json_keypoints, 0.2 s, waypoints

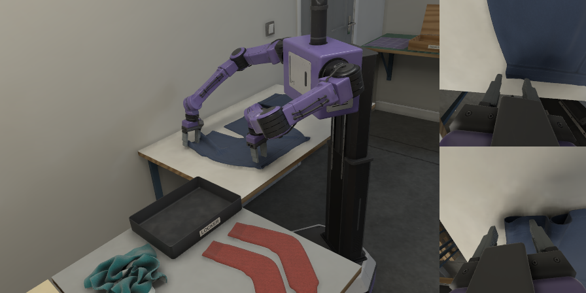R 543 -407 22, 18 4 -98, -86 -48 -17, 70. L 295 -52 62, -6 -3 -100, -87 -49 7, 46. Base. Camera 759 1355 900, -18 -87 -46, -96 25 -10
{"right": {"points": [522.4, -411.1, 140.5, 582.0, -385.0, 30.2, 505.0, -428.5, 14.7]}, "left": {"points": [302.2, -48.2, 181.5, 266.5, -68.3, 64.0, 323.7, -36.0, 59.5]}, "base": [0.0, 0.0, 0.000]}

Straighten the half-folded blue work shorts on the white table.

{"right": {"points": [534.5, -406.9, 154.2, 578.1, -389.1, 38.1, 515.9, -424.4, 31.5]}, "left": {"points": [302.4, -48.5, 163.7, 266.7, -68.6, 46.2, 324.0, -36.3, 41.8]}}
